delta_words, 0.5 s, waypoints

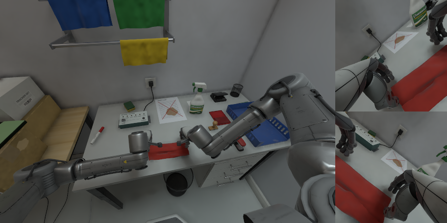R 100 633 411, 0 100 0, -17 0 98, 45, tips 14 21 134, 25 82 135, 7 83 135, -11 82 131. L -109 633 389, 0 100 0, 6 0 -100, 46, tips 13 -18 134, 25 -81 136, 6 -81 135, -11 -81 132. Base. Head -11 43. Camera 1411, 0 68 73, 100 0 0

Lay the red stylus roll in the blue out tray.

R right 1 down 26 tipaway 0 close 1t500500501i500500501m500498500r500500500 L down 25 ccw 1 close 5t500497500i500502500m500502500r500501500 B500500500
